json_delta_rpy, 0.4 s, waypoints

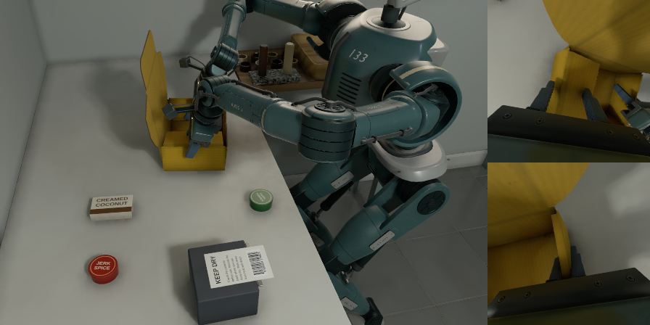R 486 -190 23, 49 -9 -87, -17 -99 0, 9. L 505 26 76, 25 -38 -89, -17 -92 35, 54. Base. Camera 586 904 718, -19 -76 -62, -98 22 3

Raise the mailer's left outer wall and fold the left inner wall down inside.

{"right": {"position": {"x": 2.2, "y": -0.8, "z": -2.9}, "rotation": {"roll": -0.1, "pitch": 0.5, "yaw": 0.0}, "grip": 0.06}, "left": {"position": {"x": 2.3, "y": -1.4, "z": -1.0}, "rotation": {"roll": 3.8, "pitch": -3.1, "yaw": 0.8}, "grip": 0.50}}
